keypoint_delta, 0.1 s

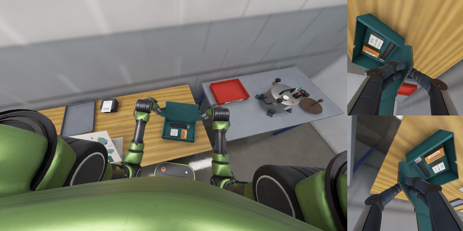R 214 747 393, -33 91 24, -63 -2 -77, 0, tips 0 -9 145, 12 5 145, -12 12 146. L -101 747 435, 39 91 15, -41 2 91, 1, tips 0 10 143, 12 -5 144, -12 -11 146. Base. Camera 952, 0 89 46, 100 0 0

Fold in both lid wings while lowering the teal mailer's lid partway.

R489499481511499508506498514t500507497i500496498m500492497 L506499479492500508495499520t500495498i500500500m500508497 B500500500
